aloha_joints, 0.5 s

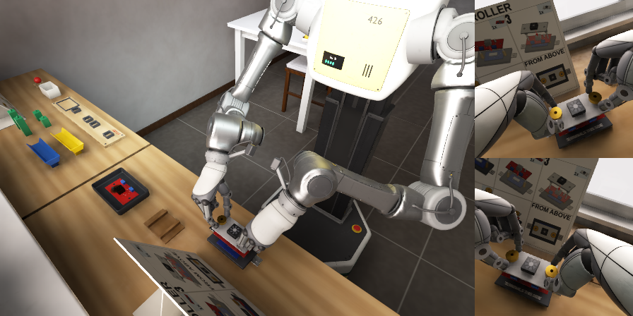R joints 26 18 -36 110 14 -79 57, 624 -46 75, 0 34 -94, 100 0 0, 15, tips 15 30 134, 16 72 136, 7 48 68, -11 46 61. L joints 28 22 -41 110 16 -77 63, 623 45 75, 0 -34 -94, -100 0 0, 15, tips 15 -29 134, 17 -73 136, 7 -49 68, -11 -47 60. Torso joints 756. Base. Camera 924 274 690, -55 -49 -68, -66 75 0
[0.493, 0.390, -0.711, 1.927, 0.282, -1.343, 1.105, 0.15, 0.015, -0.029, 0.134, 0.017, -0.073, 0.136, 0.007, -0.049, 0.068, -0.011, -0.047, 0.060, 0.451, 0.308, -0.625, 1.917, 0.248, -1.377, 0.995, 0.14, 0.015, 0.030, 0.134, 0.016, 0.072, 0.136, 0.007, 0.048, 0.068, -0.011, 0.046, 0.061, 0.756, 0.000, 0.000, 0.000]

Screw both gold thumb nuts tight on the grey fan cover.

[0.478, 0.417, -0.693, 1.950, 0.301, -1.340, 1.092, 0.17, 0.014, -0.027, 0.134, 0.017, -0.075, 0.136, 0.006, -0.047, 0.078, -0.011, -0.043, 0.070, 0.460, 0.281, -0.644, 1.909, 0.223, -1.389, 1.010, 0.17, 0.014, 0.028, 0.134, 0.016, 0.074, 0.136, 0.007, 0.048, 0.076, -0.010, 0.044, 0.070, 0.756, 0.000, 0.000, 0.000]
